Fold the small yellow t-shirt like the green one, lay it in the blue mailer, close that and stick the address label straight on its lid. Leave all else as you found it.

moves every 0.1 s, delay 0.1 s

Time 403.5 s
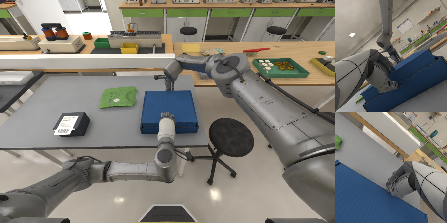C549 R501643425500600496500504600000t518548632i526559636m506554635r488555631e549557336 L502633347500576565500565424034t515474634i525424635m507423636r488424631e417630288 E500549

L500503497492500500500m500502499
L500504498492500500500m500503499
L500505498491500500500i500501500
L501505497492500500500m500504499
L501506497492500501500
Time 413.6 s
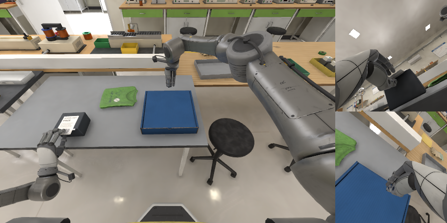C549 R502623411500595469500531595000t518548633i525559636m506554635r488555631e556544337 L374637335492517598501599483017t516466634i525433635m506433635r489432631e350584243 E500549

Lt501497500i500504500m500505500r500504500
Lt500497500i500504500m500505500r500504500
Lt500497500i500504500m500505500r500504500
Lt500497500i500504500m500505500r500505500
Lt500497500i500504500m500505500r500505500
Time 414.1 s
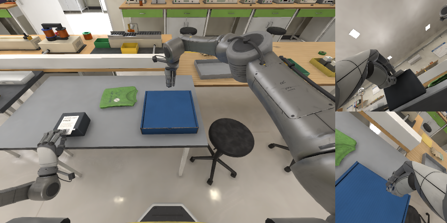C549 R502623411500595469500531595000t518548633i525559636m506554635r488555631e556544337 L374637335492517598501599483005t517461634i525439635m506440635r489439631e350584243 E500549

Lt500497500i500505500m500501500r500505500
Lt501497500i500505500m500499499
Lt501497500i500501500m500499499
L500500500t501497501r500500499
Lt499500500i499503499r500501500
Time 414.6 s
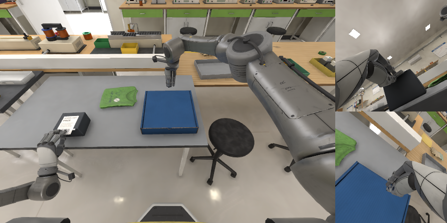C549 R502623411500595469500531595000t518548633i525559636m506554635r488555631e556544337 L374637335492517598501599483000t517457634i525442636m507441635r488443632e350584243 E500549

L501499499t500494498i499507498m500502499r500502499
L501498499t501488495i498511496m500504498
L501498497t502484493i498512496m500505498r500503499
L501497495t502484494i497511496
L501497494t502484494
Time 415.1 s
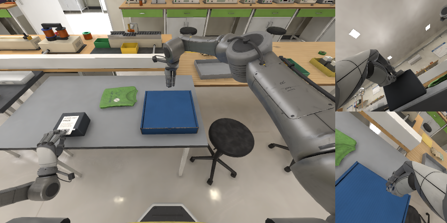C549 R502623411500595469500531595000t518548633i525559636m506554635r488555631e556544337 L374637335492517598501599483000t517456634i526443636m507442634r488443631e350584243 E500549

L501496492t502484494
L501498498t502484494i498511496r500503499
L501501498t501484494m499504499
Lt501484494
Lt501484494
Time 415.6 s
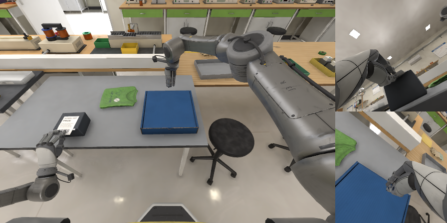C549 R502622411500595469500531595000t518548633i525559636m506554635r488555631e556543337 L374637334492517598501599483000t518456634i525444636m507443635r488444632e350584243 E500549

R501500499 Lt501484494m500504498
Lt501484494
Lt501484494
L501499498t501484494
Lt501484494
L501497497t501484494
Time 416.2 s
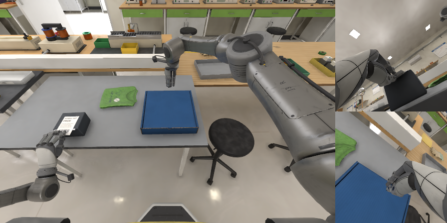C549 R502623411500595469500531595000t518548633i525559636m506554635r488555631e556544337 L374637334492517598501599483000t517456634i525444636m507443635r488444632e350584243 E500549

L502495496t501484494
L502495494t501484494
Rt500501499 L503495493t501484494
L503494494t501484494
L502494496t501485494
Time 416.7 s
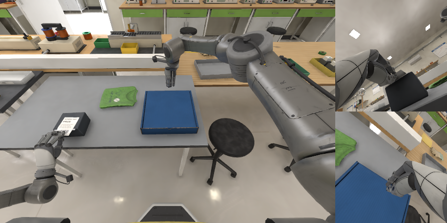C549 R502622411500595469500531595000t518548633i525558636m506554635r488555631e556543337 L375635332492517598501599483000t518455634i525444636m507443635r488445631e349582242 E500549

Rt500501500 L502494497t501485494
L502494498t501485494r500502499
L503494498t501485494
L503493497500500500500t501485494
L503493497t501485495m499505498
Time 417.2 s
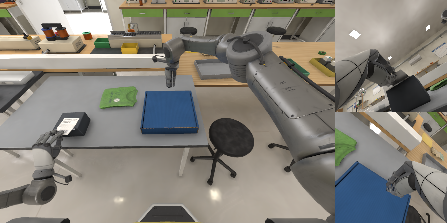C549 R502623411500595469500531595000t518547633i525558636m506554635r488555631e556544337 L376632331492517598501599483000t518455634i525444636m507442635r488447630e349580241 E500549

L504494498500500500500t501485495
L504494499t501485495
L504494498499500500500t501485494m500505497
L504494498t501485494
L504494499t501486494
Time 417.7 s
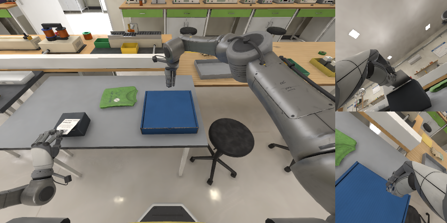C549 R502623411500595469500531595000t518547633i525558636m506554635r488555631e556544337 L377629331492519598501598481000t518455634i525444636m506442635r488447630e348577240 E500549

L504495499t500486494
Rt500502499 L503496499t500486495
L502497499t500486495
Rt500502500 Lt500485495
Lt500485494
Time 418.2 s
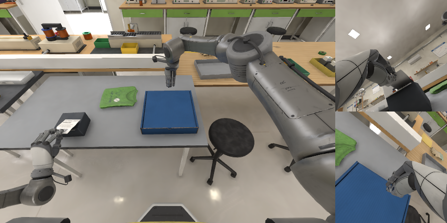C549 R502623411500595469500531595000t518548633i525558636m506554635r488555631e556544337 L378628331492519598501598482000t518455634i525445636m506442635r488447630e347576240 E500549

Lt500485494
Ri499497499 Lt500486494
Lt500486495
Lt500486495
Lt500486495
L501499500t500485494
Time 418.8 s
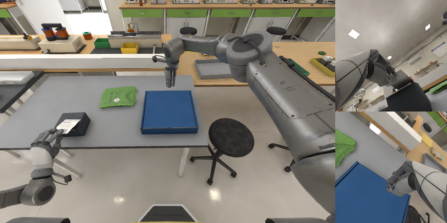C549 R502623411500595469500531595000t518548634i525559636m506554635r488555631e556544337 L378628331492518598501598482000t518456634i525445636m506442635r488447630e348576240 E500549

Lt500486494
Lt500486495
Lt500486495
L501498499t500486495
L502493499t500486495
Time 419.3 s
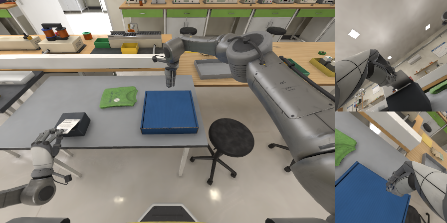C549 R502623411500595469500531595000t518548634i525559636m506554635r488555631e556544337 L378628331492518598501598482000t518456634i525445636m506442635r488447630e348576240 E500549

L503486499t500486495
L505478500499500500500t500486495
L508472501t500486495
L512474501499501500500t500486495
L515481502499501500500t500486495
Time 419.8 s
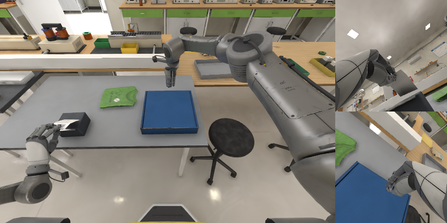C549 R502623411500595469500531595000t518548634i525559636m506554635r488555631e556544337 L381618331492520598502598480000t518456634i525445636m506442635r488447630e346569240 E500549

L520486504499501500500t500486495
L524489506t500486495
L529492508499501500500t500486495e502510509
L533493508t500486495e503514511
L536493509499501500500t499486495e505519511
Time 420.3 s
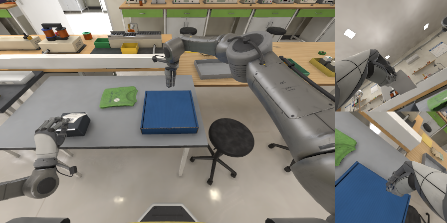C549 R502622411500595469500531595000t518548634i525559636m506554635r488555631e556544337 L394612335493523597502597477000t518456634i525445636m506442635r488447630e346568242 E500549

L538495510t499486495e506523512
L539496510499501500500t499486495
L539497510498501500500t499486495
L537497509t499486495
L535497509499501500500t499486495
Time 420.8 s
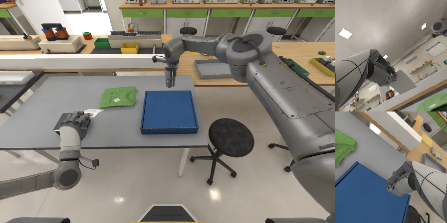C549 R502623411500595469500531595000t518548634i525559636m506554635r488555631e556544337 L414611341493525597502597475000t518456634i525445636m506442635r488447630e350582249 E500549

L534498509499501500500t499486495m500505498
L534499510498501500500t499486495e514524519
L533499510t499486495e516523521
L533498510499501500500t499486495
L533498509499501500500t499486494
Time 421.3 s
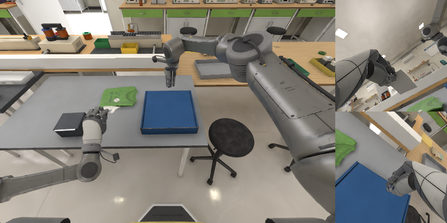C549 R502623411500595469500531595000t518548634i525559636m506554635r488555631e555544337 L432610347494527596502596473000t518456634i525445636m507442635r488447630e358597257 E500549

L533499509498501500500t499486495
L533499510498501500500t499486495
Rt500501499 L533498510t499486495e524520522
L533498510499501500500t499486495e525519523
L533499510498501500500t499486495m499506497e526518521
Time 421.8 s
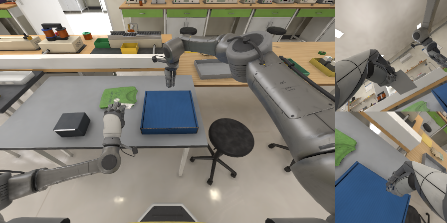C549 R502623411500595469500531595000t518548634i525559636m506554635r488555631e555543337 L450610353494530595501595470000t518456634i525445636m507442635r488447630e370610267 E500549

L533499510498500500500t499486495e528517520
L533498509498500500500t499486495e529515520
L534498509498501500500t499486495
L534499510t499486495
L533499509498501500500t499486495
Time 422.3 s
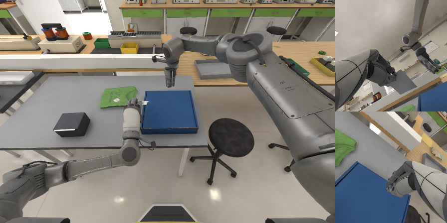C549 R502623411500595469500531595000t518547633i525558636m506554635r488555631e555543337 L468610359495533594501594467000t518456634i525445636m506443635r488447630e385620278 E500549

L533499509t499486495e530509518
L533500509498501500500t499486495e530507519
L533501509498501500500t499486495e531507517
L533502509497500500500t499486495e532507514
L533501509t499486495e532505514
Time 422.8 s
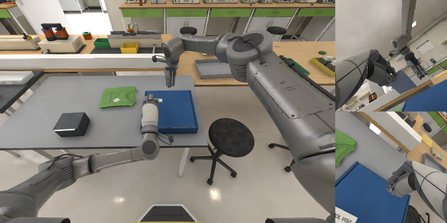C549 R502622411500595469500531595000t518547633i525558636m506554635r488555631e555543337 L486611365495537593501593463000t518456634i525445636m506443635r488447630e402625286 E500549

L530501508498501500500t499486495e529503512
L527501507498501500500t499486495e525502510
L522501505t498486495e521501508
L516501503499501500500t498486495e515500506
Rt500502500 L509500501t498486495
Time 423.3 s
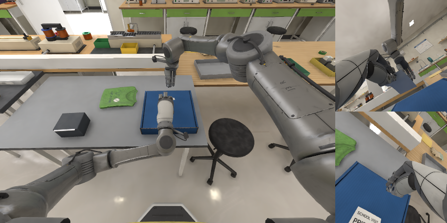C549 R501623411500595469500531595000t518547633i525558636m506554635r488555631e555543337 L500612369496539592501592461000t518456634i525445636m506443635r488447630e418627292 E500549

Lt498486495
Lt498486495
Lt498486495
Lt498486495
Lt498486495
Lt498486495
L499500499t498486495
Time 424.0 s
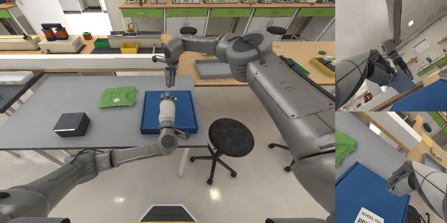C549 R502623411500595469500531595000t518548634i525559636m506554635r488555631e555543337 L502613369496540592501592460000t518456634i525445636m506443635r488447630e419628293 E500549

Lt498487495
Lt498487495
Lt498487495
Lt498487495
R500499498 Lt498486495
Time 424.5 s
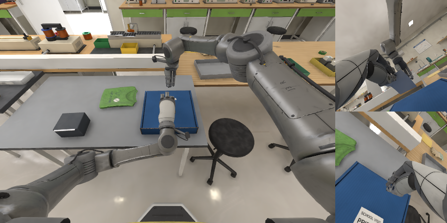C549 R502623411500595469500531595000t518548634i525559636m506554635r488555631e555543337 L501613369496540592501592460000t517456634i525445636m506443635r488447630e419628293 E500549

R500500496500500501500 L500501501500499499500t498486495
R499502493500501503500 L500504503t498487495
R498503491500501504500 L501507504t498487495
R497504489500501505500 L501509505500499500500t498487495
R497504487500501505500 L500510506t498487495
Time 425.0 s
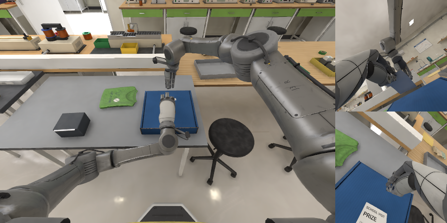C549 R500624408496595469499531595000t518548634i525559636m506554635r488555631e558543337 L501615371496540591502592460000t517456634i525445636m506443635r488447630e420628292 E500549

R497504487500501505500 L500510507500499499500t497487495
R497504488500501505500 L500509507t497487495
R498504489500501505500 L500508505t497486495
R498503491500501504500 L500506504500499499500t497486495
R499502494 L500504502t497486495
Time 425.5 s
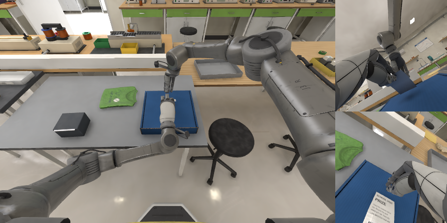C549 R499627403486594469499531595000t518548634i525559636m506554635r488555631e565542336 L501621375495540591504592460000t517456634i525445636m506443635r488447630e421628292 E500549

R500500497500500501500t500501499 Lt497486495
R500499498 Lt497486495
R500499498 L501499499t497486495
Lt497486495
Lt497486495
